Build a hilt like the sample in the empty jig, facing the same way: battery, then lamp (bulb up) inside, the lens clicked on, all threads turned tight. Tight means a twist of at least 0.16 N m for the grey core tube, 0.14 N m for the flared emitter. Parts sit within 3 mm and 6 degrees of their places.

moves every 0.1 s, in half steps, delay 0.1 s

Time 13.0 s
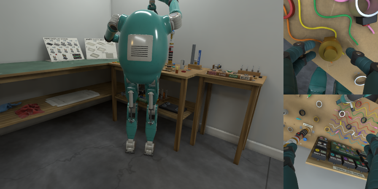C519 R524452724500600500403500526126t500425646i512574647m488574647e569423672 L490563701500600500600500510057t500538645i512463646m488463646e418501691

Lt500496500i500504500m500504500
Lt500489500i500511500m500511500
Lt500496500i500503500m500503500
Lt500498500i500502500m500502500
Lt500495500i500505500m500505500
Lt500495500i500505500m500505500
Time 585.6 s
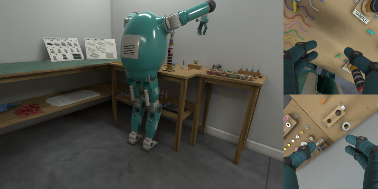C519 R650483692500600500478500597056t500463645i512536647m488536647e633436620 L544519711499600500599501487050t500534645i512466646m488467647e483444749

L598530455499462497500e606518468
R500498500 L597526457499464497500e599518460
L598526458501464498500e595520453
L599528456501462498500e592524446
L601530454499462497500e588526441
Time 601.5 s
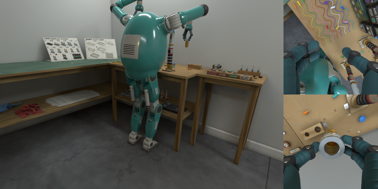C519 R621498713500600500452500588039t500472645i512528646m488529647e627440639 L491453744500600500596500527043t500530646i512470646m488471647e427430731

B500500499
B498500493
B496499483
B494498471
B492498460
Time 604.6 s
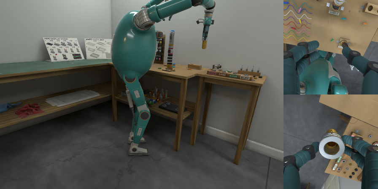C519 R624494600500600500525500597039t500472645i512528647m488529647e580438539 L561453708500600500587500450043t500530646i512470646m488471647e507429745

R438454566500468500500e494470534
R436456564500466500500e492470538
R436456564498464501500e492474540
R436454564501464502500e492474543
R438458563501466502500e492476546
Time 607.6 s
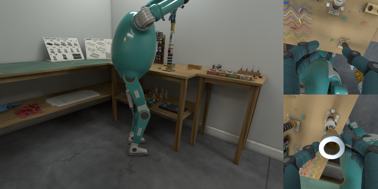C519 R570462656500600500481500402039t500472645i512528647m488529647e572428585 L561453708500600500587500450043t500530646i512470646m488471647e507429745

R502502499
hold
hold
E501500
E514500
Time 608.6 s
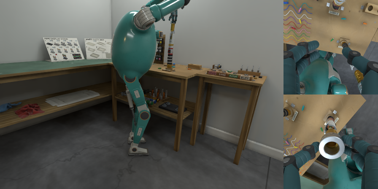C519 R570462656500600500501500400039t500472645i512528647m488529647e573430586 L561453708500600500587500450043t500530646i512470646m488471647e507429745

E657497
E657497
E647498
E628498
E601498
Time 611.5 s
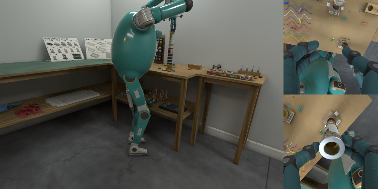C519 R569480656502600501502501400039t500473645i512528646m488529646e578440584 L561453708500600500587500450043t500530646i512470646m488471647e507429745

R500504500498590499500
R501504498500602500500e494482498
R503504500500608500500
R503504500500610500500
R500504500498610499500e491478498
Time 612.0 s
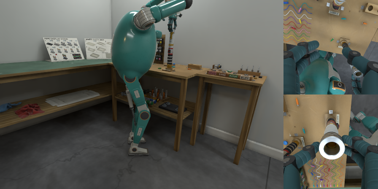C519 R569480656502600499430501428038t500473645i512528646m488529646e577436584 L561453708500600500587500450043t500530646i512470646m488471647e507429745

R500504500498610499500
R501504498498608499500e490476496
R501504498500608500500
R501504498500610500500e488476495
R500504500500610500500
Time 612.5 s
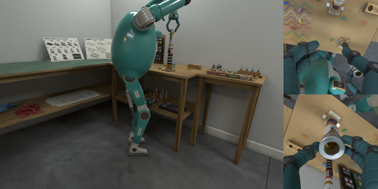C519 R569480656500600498402501518038t500473645i512527646m488529646e574430583 L561453708500600500587500450043t500530646i512470646m488471647e507430745

R500504500498608499500
R500504500498608499500e486474495
R500504500498610499500
R501504498500610500500
R501504498500610500500e483472493
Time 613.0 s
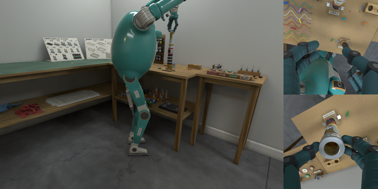C519 R569480656498600498461501592038t500473645i512527646m488529646e571423582 L561453708500600500587500450043t500530646i512470646m488471647e507430745

R500504500498610499500
R500504500498608499500
R500504500500608500500e479472497
R500504500500608500500
R500504500498610499500e468466504
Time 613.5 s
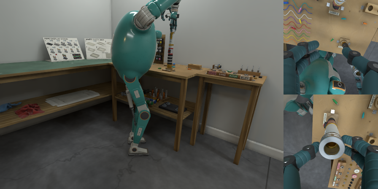C519 R569480656498600501555501583038t500473645i512527646m488529646e566416581 L561453708500600500587500450043t500530646i512470646m488471647e507430745

R500504500498608499500
R502504501500608500500
R502504501500608500500e487488499
R500504500498610499500e495496503
R500504500498608499500e500500497
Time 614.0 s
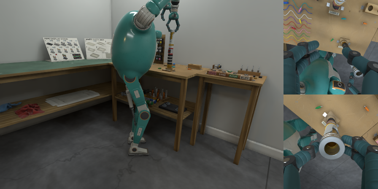C519 R569480656499600502600501500038t500473645i512527646m488529646e559410582 L561453708500600500587500450043t500530646i512470646m488471647e507429745

R500504500500610500500e500500500
R502504501500610500500e496498505
R503502500498608499500
R503504500498608499500
R500504500500608500500e461474517
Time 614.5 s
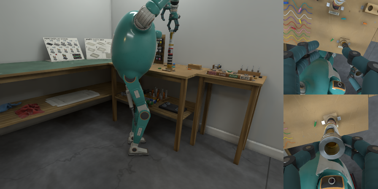C519 R569480656501600501556500417038t500473645i512527646m488529646e557408583 L561453708500600500587500450043t500530646i512470646m488471647e507430745

R500502500500594500500e457472518
R500504500498578499500t500513496i500490498m500489498e433466531 Le497496497
R502504501500548500500t500505499i500497499m500496499e437472530
R502502501501522498500t500499500i500501500m500501500
Rt500498500i500502500m500502500
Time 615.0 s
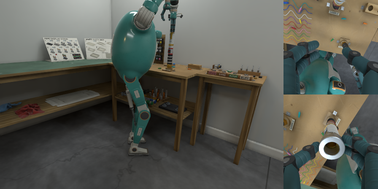C519 R569480656502600500484500401039t500472645i512528646m488529646e544401589 L561453708500600500587500450043t500530646i512470646m488471647e506429744

R501502498500496500500t500497500i500503500m500503500
R500502500497466503500t500497500i500503500m500503500e536516483
R500500500499436504500e564532476 Le503504503
R502500501499412504500m500501500
R500500500500398503500t500498500e555534482
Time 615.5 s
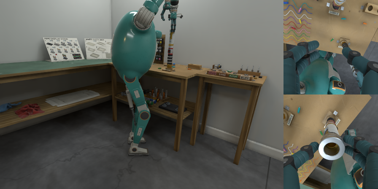C519 R569481656501600500504500400047t500469645i512531646m488533646e550404587 L561453708500600500587499450043t500530646i512470646m488471647e506429744

R498500499500394500500m500499500 Le500500500
R498502499500394500500e547538488
R497496500500392500500
R501506498500394503500e538536493
R501500498500392503500
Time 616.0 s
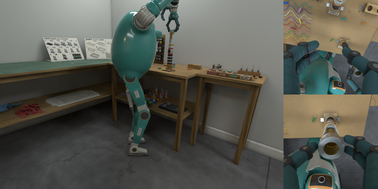C519 R569481656500600500584500446048t500467645i512532646m488532646e562413583 L561453708500600500587500450043t500530646i512470646m488471647e506429745

R500500500500392500500
R500502500500392500500e523528498
R498500499499392502500
R498500499499392502500
R500502500500392503500e520528499
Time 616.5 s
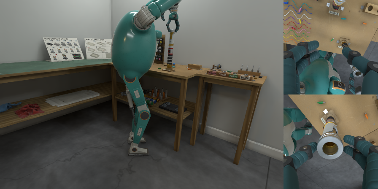C519 R569480656500600500591500542049t500467645i512532646m488532646e569421581 L561453708500600500587500450043t500530646i512470646m488471647e506429744

R502502501502392501500
R502500501500392500500e513520501
R500500500500392500500e509516502
R500500500500392500500
R500500500500392500500e511522502
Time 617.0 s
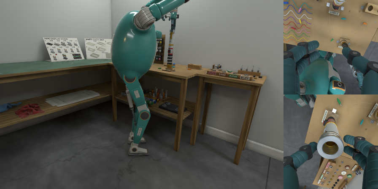C519 R569481656500600500515500599049t500467645i512532646m488532646e573427581 L561453708500600500587500450043t500530646i512470646m488471647e507430745

R501504498499392502500
R501502498499392502500
R502500501500392500500e509520505
R500500503500392500500
R499498502499394502500
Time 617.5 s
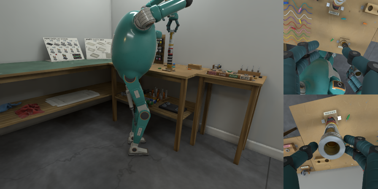C519 R570481656500600500425500566049t500467645i512532646m488532646e576434582 L561453708500600500587500450043t500530646i512470646m488471647e507430745

R500500500500394503500e506520505
R500500500502390501500
R499500502500392500500
R499502502500392500500e500500503
R502500501500392500500e498492499
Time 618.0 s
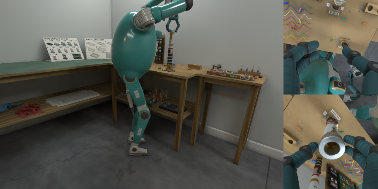C519 R569481656500600500404500474049t500467645i512532646m488532646e578440584 L561453708500600500587500450043t500530646i512470646m488471647e507429745

R500500500500392500500
R499500502499392502500
R499500502502394501500e503516505
R499500502502406501500
R498500499500424500500t500504500i500496500m500496500
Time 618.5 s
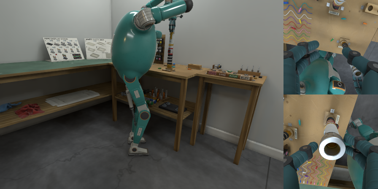C519 R569481656500600500468500405049t500467645i512532646m488532646e579442585 L561453708500600500587500450043t500530646i512470646m488471647e507430745

R500502500499454502500t500505500i500495500m500495500
R500500500500478500500m500495500
Rt500504500i500495500m500495500
R500500500t500506499i500496499m500496499
Rt500512497i500491498m500491498
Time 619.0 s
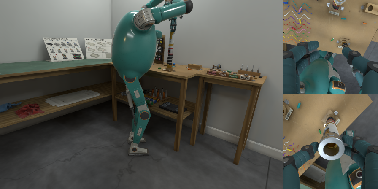C519 R569481656500600500507500400041t500470645i512528647m488528647e579443585 L561453708500600500587500450043t500530646i512470646m488471647e507429745

Rt500517494i500487496m500488496
R500500500500506500500
R500500500500532500500t500517495i500486497m500486497
R500500500500564500500m500486497e497484495
R502500501500588500500
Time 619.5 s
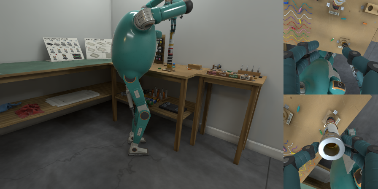C519 R569481656500600500491500400038t500472645i512527646m488528646e579443585 L561453708500600500587500450043t500530646i512470646m488471647e507429745

R503500500500602500500
R501500498501608498500
R500500500500608497500e494476492
R500500500498608499500
R503500500500610500500
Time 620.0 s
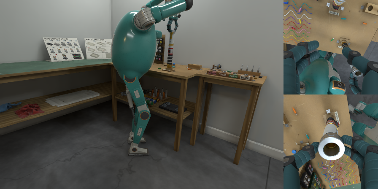C519 R569481656500600500414500448038t500472645i512527646m488527646e578438584 L561453708500600500587500450043t500530646i512470646m488471647e507429745

R501500498501610498500e492478493
R501500498501608498500
R500500500500606500500e488474495
R500500500500608500500
R500500500498610499500
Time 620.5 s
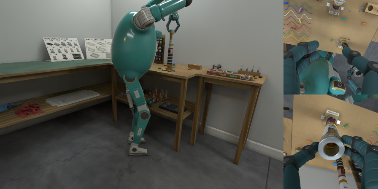C519 R570481656500600500410499543038t500472645i512527646m488527646e576433582 L561453708500600500587500450043t500530646i512470646m488471647e507429745

R500500497498610499500e487474497
R500500500498608499500
R500500500500606497500e484470497
R500500500501608498500
R498500499500610500500e481470497
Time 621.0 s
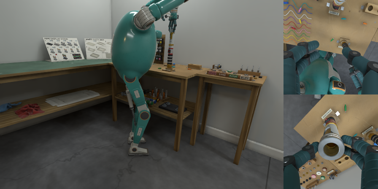C519 R569481656500600500487500599038t500472645i512527646m488527646e572426582 L561453708500600500587500450043t500530646i512470646m488471647e507429744

R498500499500608500500
R500500500498608499500
R500500500498608499500e478472504
R500500500500608500500
R500500500500606500500e472468505
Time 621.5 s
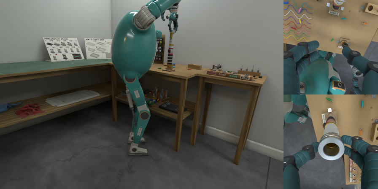C519 R569481656500600500577500564038t500472645i512527646m488527646e567418582 L561453708500600500587500450043t500530646i512470646m488471647e507429744

R500500500500608500500
R499500502498610499500
R500498500500608500500e468472512
R502498501500608500500e479482506
R502500501500608500500e495496503
